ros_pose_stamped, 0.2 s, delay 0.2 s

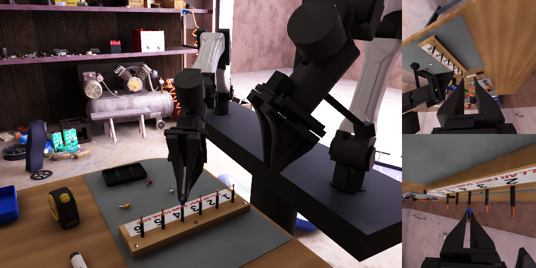R 450 255 72, 47 76 -44, -84 54 3, 9. L 341 368 167, 57 -14 -81, 21 98 -2, 22. Camera 621 687 382, -40 -84 -38, -90 43 1
right_pose: {position: {x: 0.4500, y: 0.2555, z: 0.0722}, orientation: {x: -0.399, y: 0.749, z: 0.264, w: 0.458}}
right_gripper: {position: 0.0087}
left_pose: {position: {x: 0.3407, y: 0.3676, z: 0.1665}, orientation: {x: 0.098, y: 0.946, z: -0.043, w: 0.306}}
left_gripper: {position: 0.0222}

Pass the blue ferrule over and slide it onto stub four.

right_pose: {position: {x: 0.4500, y: 0.2548, z: 0.0692}, orientation: {x: -0.405, y: 0.746, z: 0.261, w: 0.460}}
right_gripper: {position: 0.0077}
left_pose: {position: {x: 0.3408, y: 0.3676, z: 0.1666}, orientation: {x: 0.098, y: 0.946, z: -0.043, w: 0.307}}
